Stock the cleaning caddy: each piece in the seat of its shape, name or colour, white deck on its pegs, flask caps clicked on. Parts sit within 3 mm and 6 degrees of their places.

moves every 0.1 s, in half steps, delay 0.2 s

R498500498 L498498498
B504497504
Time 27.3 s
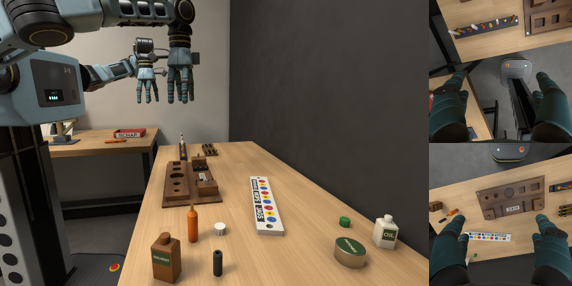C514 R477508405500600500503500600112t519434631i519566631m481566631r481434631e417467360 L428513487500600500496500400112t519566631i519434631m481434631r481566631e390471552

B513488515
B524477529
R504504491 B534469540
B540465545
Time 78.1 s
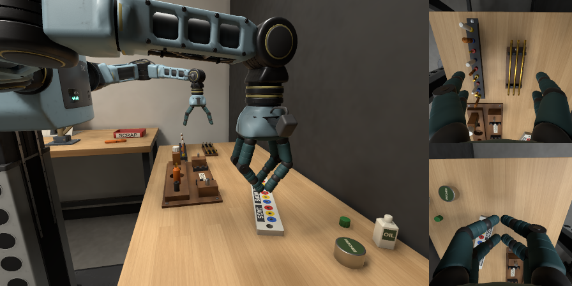C514 R521542334500600500402500483001t518491630i519508629m481509629r481493629e445482317 L481542510500600500599500517112t519566631i519434631m481434631r481566631e408477533

Rt500515491i500477485m500477484r500523484
R496498503t500508496i500486492m500485492r500514491
Rt500502499i500496498m500495497r500505497
Rt500496502i500505502m500504502r500496502
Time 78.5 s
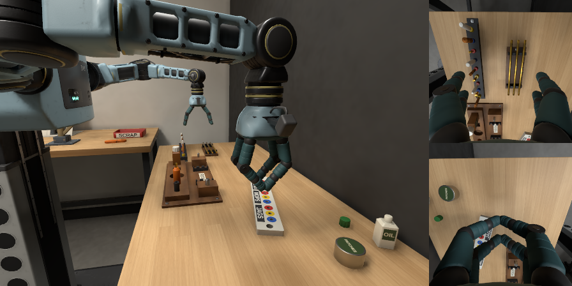C514 R521542334500600500402500482000t518494628i519504627m481506628r481496628e445482317 L481542510500600500599500517112t519566631i519434631m481434631r481566631e408477533

Rt500496502
Rt500497501m500503501r500497501
Rt500504498i500494497m500493497r500507497
Rt500516492i500478487m500478487r500522486 B501498501
Rt500524485i500467476m500467476r500532475 B506492507
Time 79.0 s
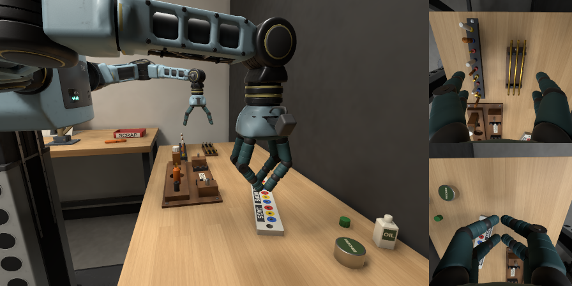C514 R521542334500600500402500483002t518490630i519509629m481509629r481492629e445482317 L481542510500600500599500517112t519566631i519434631m481434631r481566631e408477533

Rt500519488i500473480m500471479r500528478 B513481516
Rt500513493i500481488m500480487r500520487 B521470525
Rt500506497i500490494m500489493r500511493 L505500493500500500500 B527460533
Rt500499500i500499499m500498499r500502499 B532454539
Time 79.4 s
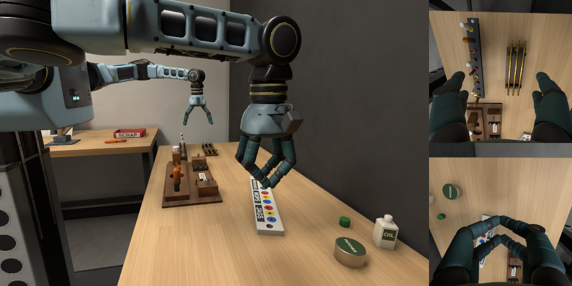C514 R527541335501600499402501479000t518495628i519504627m481505628r481496627e456482315 L481542510500600500598500520112t519566631i519434631m481434631r481566631e409478528

Rt500495502i500505502m500504502r500496502 B535449542
Ri500505502m500504502r500496502 B537448543
Rm500503501r500497501 B536450542
Rt500507497i500491496m500490495r500510495 B533454539
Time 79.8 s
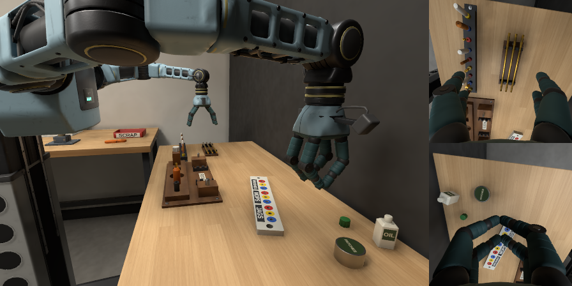C514 R553542336500600500405500468000t518491629i519507628m481508629r481493628e485482308 L488542505500600500595500531112t519566631i519434631m481434631r481566631e413478515

Rt500518490i500476485m500475484r500525484 B528460534
Rt500524486i500468476m500468476r500532476 B522469527
Rt500516491i500476484m500475483r500525483 B515479518
Rt500510495i500485491m500484490r500516490 B507490508
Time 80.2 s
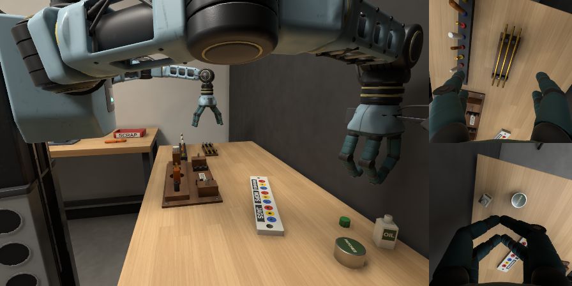C514 R578542342500600500409500458000t518494628i519505627m481506627r481495627e511482306 L494542501500600500591500541112t519566631i519434631m481434631r481566631e417478504

Rt500503499i500494497m500493497r500507497
Rt500496502i500504502m500503501r500497501
Rt500496502i500505502m500504502r500496502
Rt500496501r500496501
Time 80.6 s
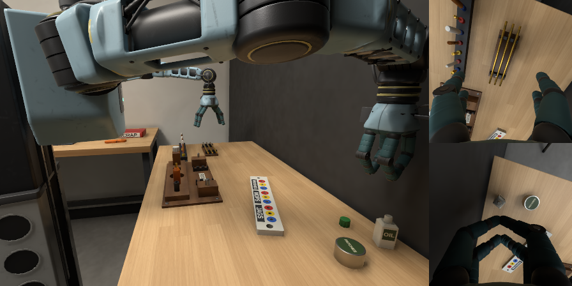C514 R582542343500600500410500456000t518494628i519505627m481507628r481495628e514482306 L495542501500600500590500543112t519566631i519434631m481434631r481566631e418478503

Rt500506497i500491495m500492495r500508495
Rt500517491i500476486m500476485r500523485
Rt500523486i500468477m500468476r500531476
Rt500517491i500477485m500476484r500524484
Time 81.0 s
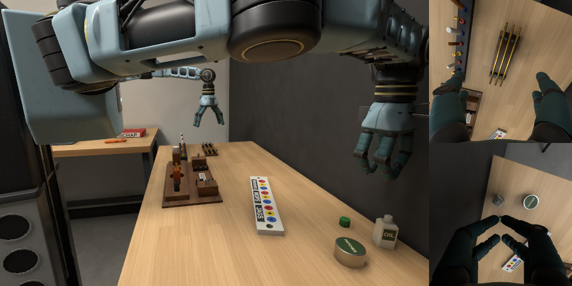C514 R582542343500600500410500456000t518493628i519506627m481507627r481494627e514482306 L495542501500600500590500543112t519566631i519434631m481434631r481566631e418478503

Rt500510495i500486491m500485491r500515491
Rt500503498i500495497m500494497r500506497
Rt500497502i500504502m500504502r500497502
Rt500496502i500505502m500505502r500495502
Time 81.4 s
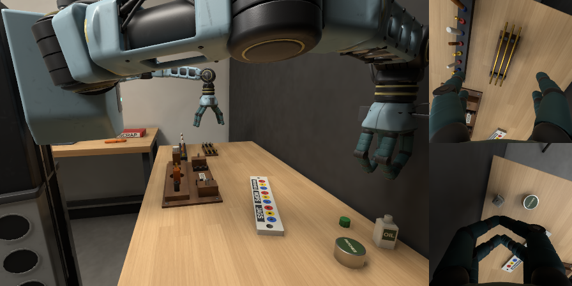C514 R582542343500600500410500456000t518494628i519504627m481506627r481495627e514482306 L495542501500600500590500543112t519566631i519434631m481434631r481566631e418478503

Ri500505502m500504502r500496502
Rt500502499i500497499m500496499r500503499
Rt500514493i500481490m500480490r500519490
Rt500523487i500469479m500468478r500531478
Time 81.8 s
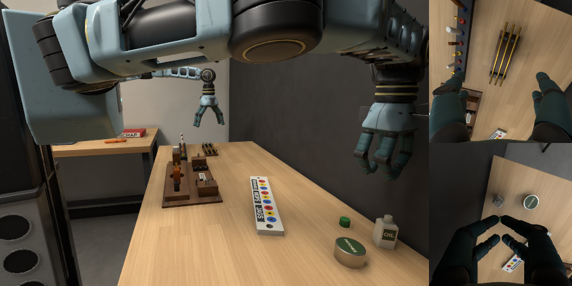C514 R582542343500600500410500456002t518490630i519508628m481510629r481492628e514482306 L495542501500600500590500543112t519566631i519434631m481434631r481566631e418478503

Rt500521487i500471478m500470477r500530477
Rt500515491i500478485m500477484r500523484
Rt500509495i500486491m500486491r500515491
Rt500502499i500496497m500495497r500506497
Rt500496502i500505502m500505502r500496502
Rt500496502i500506502r500495502
hold
Rt500505497i500493496m500492496r500508496
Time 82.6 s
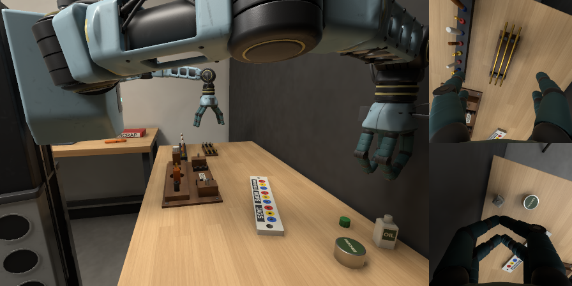C514 R582542343500600500410500456000t518492629i519507628m481508628r481494628e514482306 L495542501500600500590500543112t519566631i519434631m481434631r481566631e418478503

Rt500516491i500477487m500477486r500523486
Rt500523486i500467477m500467476r500533476
Rt500517491i500476484m500474483r500525483
Rt500510495i500485491m500483490r500516490
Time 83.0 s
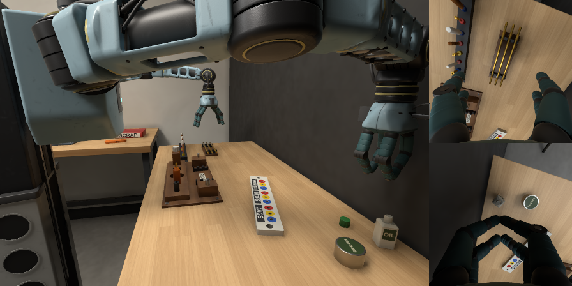C514 R582542343500600500410500456000t518494628i519504626m481506627r481496627e514482306 L495542501500600500590500543112t519566631i519434631m481434631r481566631e418478503

Rt500504498i500494497m500492496r500507496
Rt500498501i500504502m500502501r500498501
Rt500496502i500506503m500504502r500496502
Ri500505502m500504502r500496502
Rt500500501i500501500m500501500r500499500
Rt500512494i500484491m500484491r500516491
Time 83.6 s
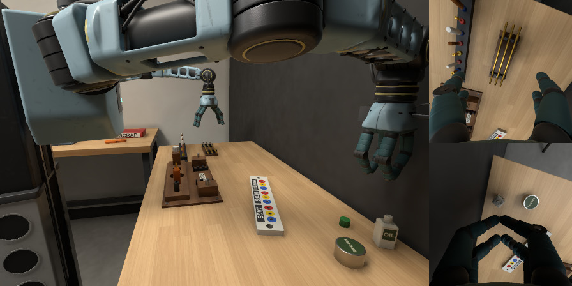C514 R582542343500600500410500456002t518490630i519508629m481509629r481492629e514482306 L495542501500600500590500543112t519566631i519434631m481434631r481566631e418478503

Rt500521488i500470481m500471480r500529480
Rt500521487i500470479m500470478r500530478
Rt500514493i500480488m500479487r500520487
Rt500507496i500489494m500488493r500512493
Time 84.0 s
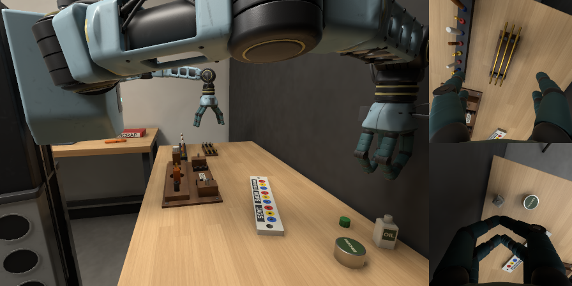C514 R582542343500600500410500456000t518494628i519504627m481506627r481496627e514482306 L495542501500600500590500543112t519566631i519434631m481434631r481566631e418478503

Rt500501500i500498500m500497499r500502499
Rt500496502i500505502m500505502r500495502
Ri500505502
hold
Rt500506497i500493496m500491496r500508496
Rt500517491i500477486m500476486r500523486
Rt500523485i500468476m500467476r500532476 Lt500498500i500502500m500502500r500497500
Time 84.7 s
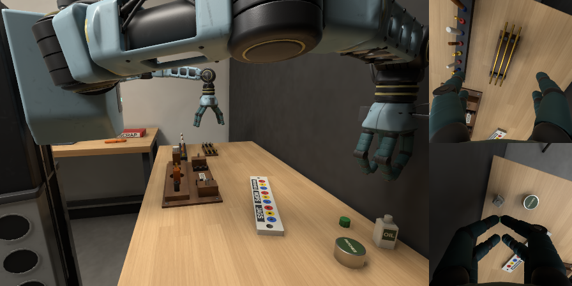C514 R582542343500600500410500456002t518490630i519508628m481510629r481492629e514482306 L495542501500600500590500543112t519566631i519434631m481434631r481566631e418478503

Rt500517490i500475484m500475483r500525483 L494504501503502493500t500488500i500512500m500512500r500488500
Rt500510494i500484491m500483490r500517490 L489510504505508485500t500488500i500512500m500512500r500488500
Rt500504498i500493497m500492496r500508496 L475540509510516468500t500489500i500511500m500511500r500489500
Rt500497501i500503501m500502501r500498501 L462576515515526448500t500489500i500511500m500511500r500489500
